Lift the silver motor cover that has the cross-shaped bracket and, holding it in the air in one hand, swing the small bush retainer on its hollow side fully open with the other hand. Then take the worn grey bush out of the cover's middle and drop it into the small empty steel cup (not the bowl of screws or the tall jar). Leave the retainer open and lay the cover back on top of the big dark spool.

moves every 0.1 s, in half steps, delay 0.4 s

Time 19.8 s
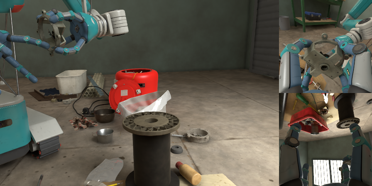C513 R434512379578557474562436545126t500427623i572500623m500573623r428500623e338485345 L446495393431514429450420532078t500544622i547500623m500453623r455500623e451482495

Li446501474m502554475r552501474
R498494500 Li446501474m502554475r552501474
R496484500496500496500 Li446501474m502554475r552501474
R494470499493500491500 Li446501474m502554475r552501474
R496458500491498487500 Li446501474m502554475r552501474
R500452498488498481500 Li446501474m502554475r552501474
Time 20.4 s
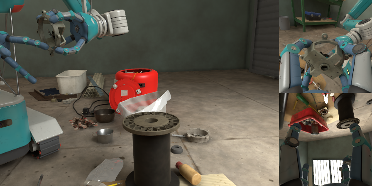C513 R433512379578557474562436545126t500427623i572500623m500573623r428500623e338485345 L446495393431514429450420532078t500544622i547500623m500453623r455500623e451482495

R514456501484496477500e507494493 Li446501474m502554475r552501474
R526468506484492477500e517492493 Li446501474m502554475r552501474
R531478509490492481500e518492496 Li446501474m502554475r552501474
R531488509497492490500 Li446501474m502554475r552501474
R525496508504494500500 Li446501474m502554475r552501474
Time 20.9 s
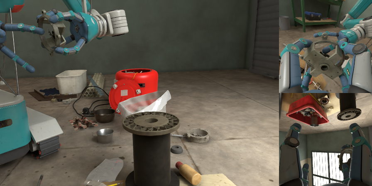C513 R433503379584545470554433552126t500427623i572500623m500573623r428500623e336485344 L446495393431514429450420532078t500544622i547500623m500453623r455500623e451482495

R519502508509498509500 Li446501474m502554475r552501474
R510508505514506519500m500502499 Li446501474m502554475r552501474
R504512502516510525500 Li446501474m502554475r552501474
R498514502514510525500 Li446501474m502554475r552501474
R494516499510508523500 Li446501474m502554475r552501474
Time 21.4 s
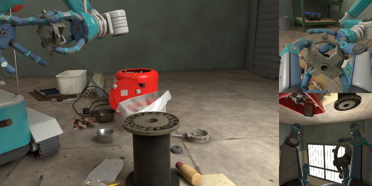C513 R440499381590536474544431557126t500427623i572500623m500571624r428500623e341483343 L446495393431514429450420533078t500544622i547500623m500453623r455500623e451482495

R490514497 Li446501474m502554475r552501474
R488514495502502504500m500498501 Li446501474m503554475r552501474
R489516493 Li447501474m503554475r552501474
R489516493498500502500m500493503 Li447501474m503554475r552501474
R487516493m500490505 Li447501474m503554475r552501474
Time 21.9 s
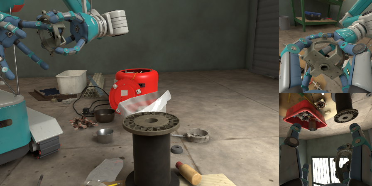C513 R441504381579556474561435545126t500427623i572500623m500575622r428500623e346483347 L446495393431514429450420532078t500544622i546500623m500453623r455500623e451482495

R486514495m500486506 Li447501474m503554475r552501474
R488514495m500482508 Li447501474m503554475r552501474
R488514495m500480509 Li447501474m503554475r552501474
R488516495m500478509 Li447501474m503554475r552501474
R487518493m500475510e495500492 Li447501474m503554475r552501474
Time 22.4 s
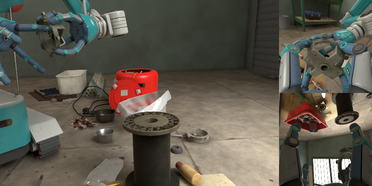C513 R439506380579556474561435544126t500427623i572500623m500584617r428500623e343484346 L445496393431515429450419532078t500544622i546500623m500452623r455500623e451482495

R485518493m500473511 Li447501474m503554475r552501474
R485518493m500470511 Li447501474m503554475r552501474
R485518493m500468512
R483520492m500465512
R483522492m500463512
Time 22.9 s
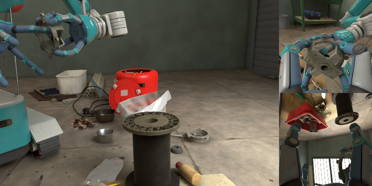C513 R437507380579556474561434544126t500427623i572500623m500584617r428500623e342484345 L445496393431515429450419532078t500544622i546500623m500452623r455500623e451482495

R481522492m500460513
R480522494m500458513
Rm500456512
R487520493m500456511
Rm500455510
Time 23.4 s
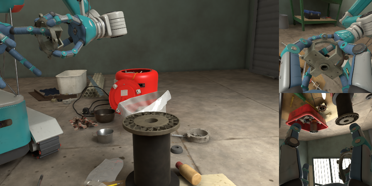C513 R436508380579556474561434544126t500427623i572500623m500584617r428500623e341484345 L444497392430515430450419532078t500544622i546500623m500452623r454500623e451482495

Rm500455509 L510482503
Rm500455509
R487522491m500456508
hold
hold
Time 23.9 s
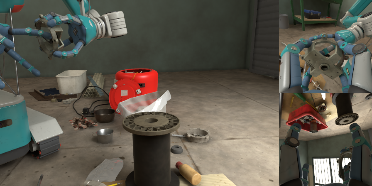C513 R435508380579555475560433544126t500427623i572500623m500577621r428500623e340485345 L444497392431516430450419531078t500544622i546500623m500452623r454500623e451482495

hold
hold
R489522493
R488524495
R486528499m500459508
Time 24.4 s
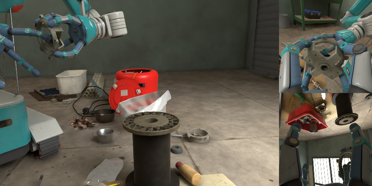C513 R435508380580555475560433544126t500427623i572500623m500575622r428500623e339485344 L445497392431516429450419531078t500544622i546500623m500452623r454500623e451482495

R484528503
R481528506
R481526508m500460507
R483526511
R483526513
R485524513m500464506
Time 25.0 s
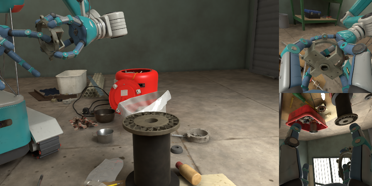C513 R434509381580555475560433544126t500427623i572500623m500574622r428500623e339485345 L445497393431516430450419531078t500544622i546500623m500452623r454500623e451482496

R487522511m500466505
Rm500468505
Rm500471505
Rm500473505
Rm500474505
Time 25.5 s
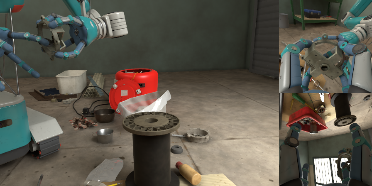C513 R433510383580555474560433543126t500427623i572500623m500568625r428500623e338486348 L445498394431516430449420531078t500544622i546500623m500452623r454500622e451482496

R490522503m500475505
R490522505m500475505
R487522507m500476505
R487524509m500477505
R487524513m500478504
R489524513
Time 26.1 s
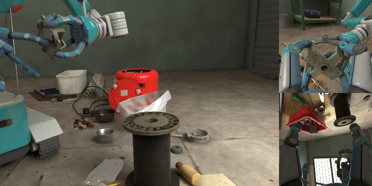C513 R433510384580555474560432542126t500427623i572500623m500568625r428500623e338486348 L445497394431516430449420531078t500544622i546500623m500452623r454500622e451482496

R489526513m500479504
R489524515m500481504
R489524515m500481505
Rm500482505
Rm500482505
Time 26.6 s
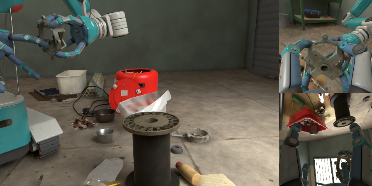C513 R432511385579555474561432542126t500427623i572500623m500568625r428500623e337487349 L445497394431517430449420531078t500544622i545500623m500452623r454500622e451482496

hold
Rm500481505
Rm500482505
hold
R489520513m500482505
R487520513
R487520515
R487518515
R487518515
hold
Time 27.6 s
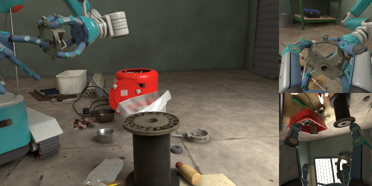C513 R432512386579555473561432541126t500427623i572500623m500572623r428500623e337487350 L445498394430517430449420531078t500544622i545500623m500452623r454500622e451482496

hold
R489516509
R492510505e509494491
R496502498m500481506
R501496490
R500490482
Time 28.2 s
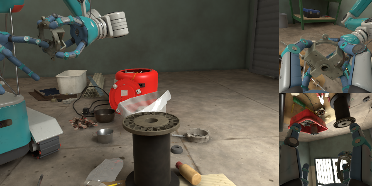C513 R431512386579555473561432540126t500427623i572500623m500573623r428500623e336488350 L445498394430517431450420531078t500544622i545500623m500452623r453500622e451482496

R498486474492494503500m500483505
R489482465494492499500m500486504
R481476466496486498500m500495501
R478474472498480498500m500511497
R481476482496474498500m500515495
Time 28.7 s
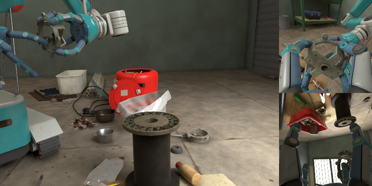C513 R432509383579556474561434543126t500427623i572500623m500568625r428500623e338486347 L446496393431515429450420532078t500544622i545500623m500452623r454500622e451482496

R485476489494468497500m500513496
R489476493494466497500m500508497e492454435
R491478493496466500500
R491478493496466500500
R490478495496466500500
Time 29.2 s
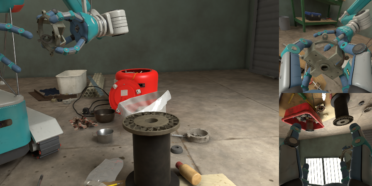C513 R427504376583554487552435555126t500427623i572500623m500567625r428500623e332481334 L446495393431514429450420533078t500544622i546500623m500452623r454500622e451482495

R492478495496470500500
R494482495496478500500
R496488498498484500500
hold
hold
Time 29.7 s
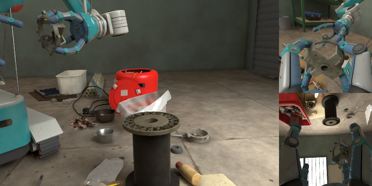C513 R425499375584554509533437570126t500427623i572500623m500572623r428500623e330467317 L446495393431514429450420532078t500544622i546500623m500452623r454500622e451482495

hold
L503504512502502496500
L508514527507504491500
L514530545514508483500
L519542562518510477500
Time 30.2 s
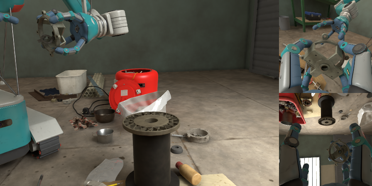C513 R424496374582554519523438575126t500427623i572500623m500573623r428500623e330461312 L446495393431514429450420532078t500544622i546500623m500452623r454500622e451482496

L524548572522510474500e516476542
L523550576523512472500e516474542
L524550574523512472500
L524550574523512472500
L524550574522512474500
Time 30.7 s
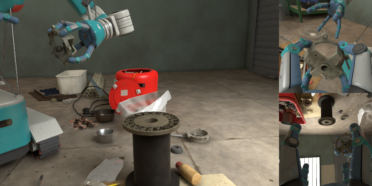C513 R424496374582554519524438575126t500427623i572500623m500573623r428500623e330461312 L449504404430531436441424527078t500544622i546500623m500452623r454500622e454478502

L523552576522510474500i447500475m501554475
L523552576523510472500m501554475
L524550574523512472500m501554475
L524552574523512472500i447500474m501554475
L524552574522512474500m502554475
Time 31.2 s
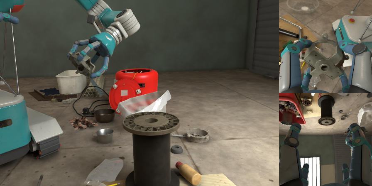C513 R424496374582554519524438575126t500427623i572500623m500573623r428500623e330461312 L456519425436561453426436519078t500544622i546500623m500452623r454500622e459470512

L524552574522512474500m502554475
L522552574523510472500m502554475
L522552572523510472500m502554475
L522554568520510474500m502554475
L520558564518508479500m502554475r552501475e488508505
